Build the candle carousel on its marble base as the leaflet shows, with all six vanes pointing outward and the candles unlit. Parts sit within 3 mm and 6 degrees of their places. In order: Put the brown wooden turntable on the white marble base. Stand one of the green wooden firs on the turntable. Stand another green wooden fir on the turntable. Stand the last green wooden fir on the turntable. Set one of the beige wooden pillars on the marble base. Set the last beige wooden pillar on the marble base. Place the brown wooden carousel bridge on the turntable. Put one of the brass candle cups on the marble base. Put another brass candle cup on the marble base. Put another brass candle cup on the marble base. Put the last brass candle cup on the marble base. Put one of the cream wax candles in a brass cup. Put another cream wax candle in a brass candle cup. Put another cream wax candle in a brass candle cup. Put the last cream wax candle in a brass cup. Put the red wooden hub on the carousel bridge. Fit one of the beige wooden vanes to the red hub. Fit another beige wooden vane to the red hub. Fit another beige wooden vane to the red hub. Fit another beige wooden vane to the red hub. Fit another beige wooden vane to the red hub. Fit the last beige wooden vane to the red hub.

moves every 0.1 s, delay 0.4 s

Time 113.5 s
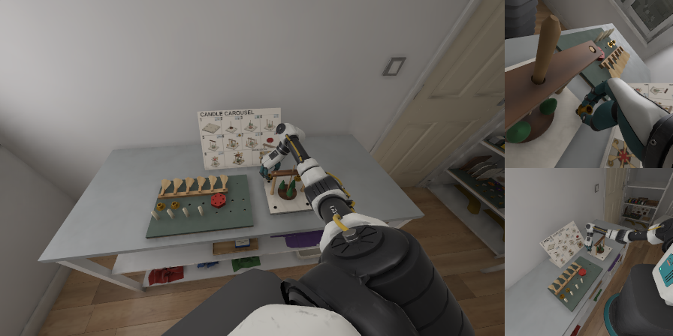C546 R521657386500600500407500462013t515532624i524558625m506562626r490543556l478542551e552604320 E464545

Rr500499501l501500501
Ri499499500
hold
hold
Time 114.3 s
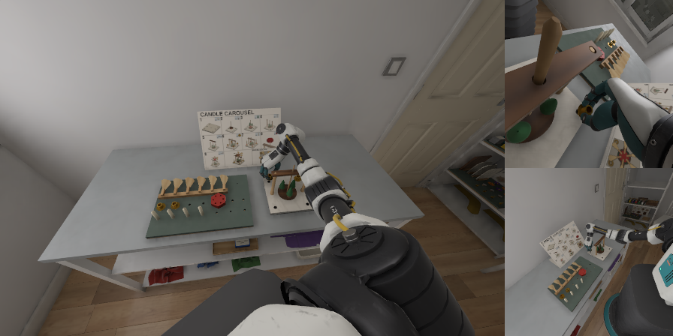C546 R521657386500600500407500462014t515531624i523558625m506562625r490542557l479541552e552604320 E464545

R501502497r500500501
R500503498t500504499m500497499l501500501
R499503498
R499503499
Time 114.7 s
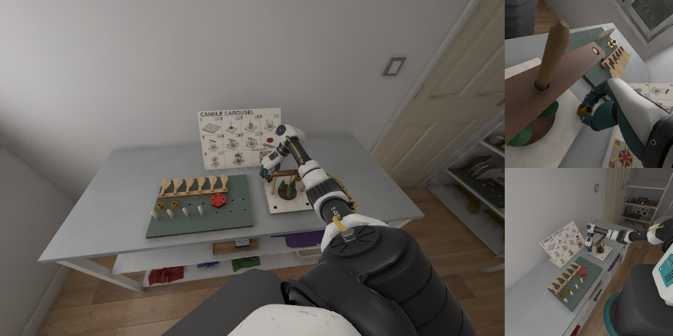C546 R521658385500600501407500463014t515531624i523559625m506562625r490542558l478541553e554605319 E464545

R500503499
R500503498
R500503498
R500503498
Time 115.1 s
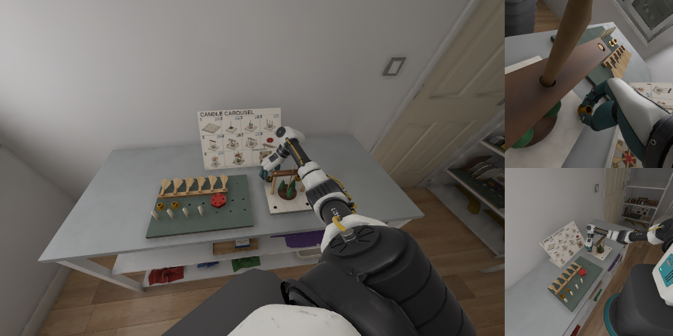C546 R521660385500600501407500463014t515531624i523559625m506562625r490542559l479540553e554606318 E464545

R499502498
hold
hold
hold
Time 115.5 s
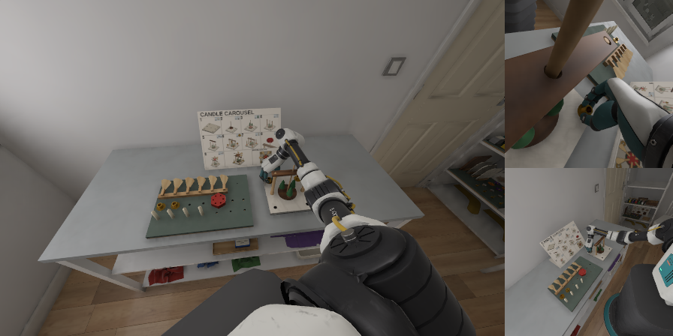C546 R522662385500600501407500463014t515531624i523559625m507562625r490542559l479540553e553606318 E464545

R500497499t500503499i500499500m500498499
Rt500501500i500499500m500499500
Rt500499500i500501500m500501500
R500495498t500497500i500503500m500503500
R500488498t500495500i500506500m500505500
R498480498t500493500i500510500m500507500r500500502l500500502
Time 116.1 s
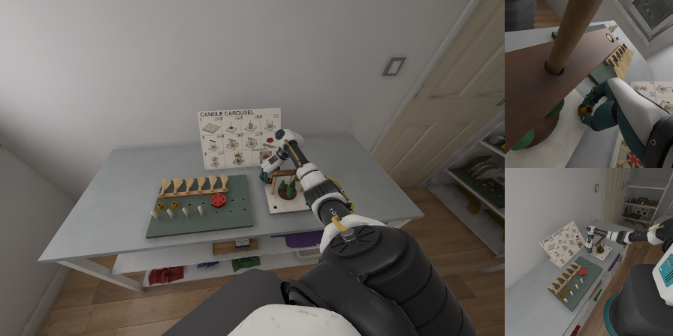C546 R521663385500600501407500463014t515531624i523558625m507562625r490542559l479540553e552606319 E464545

R491473498t500496500i500508500m500505500r500500503l500500503
R481470497r500498506l500500503
R466469496500501500500r500498504
R454471495500503500500r500499503l500500502
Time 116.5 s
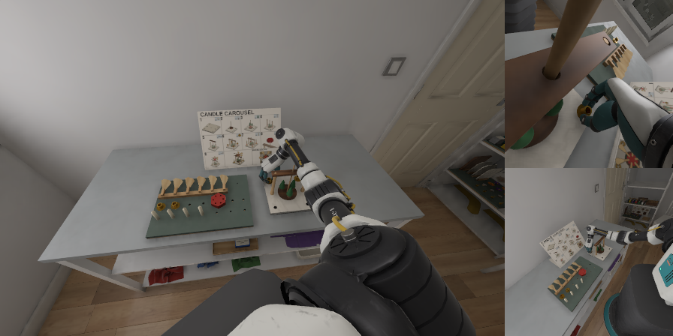C546 R521662385500600501407500463018t515529624i523560625m507564625r490542559l479540553e553606318 E464545

R446479494500505500500r500500502
R442488493500506500500
R440497493500507500500
R440503494500507500500l500499501
